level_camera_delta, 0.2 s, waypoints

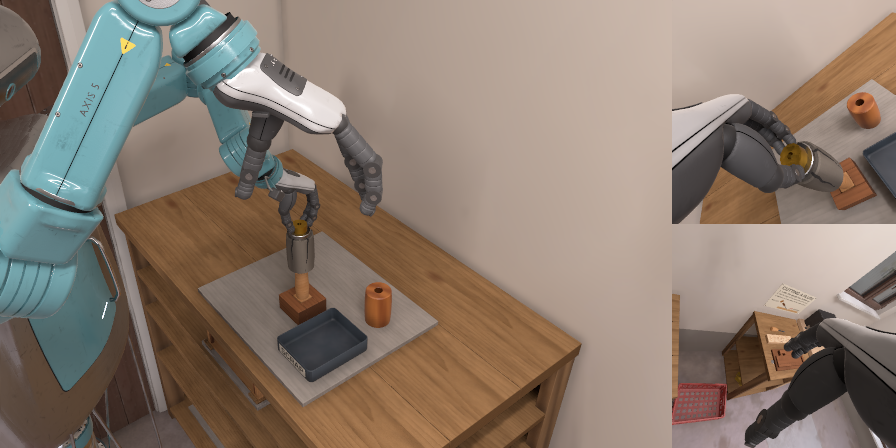R -31 331 516, 0 100 0, 99 0 -12, 96, tips 15 -12 123, 21 106 124, 4 106 125. L -79 757 1063, 0 100 -1, -72 -1 -70, 24, tips 15 -26 124, 24 -66 126, 6 -65 125. Base. Camera 1005, 0 58 81, 100 1 0

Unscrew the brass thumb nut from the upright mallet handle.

R500500500500500500500 L500501500502397501485t502486497i499507498m500506497 B499500500
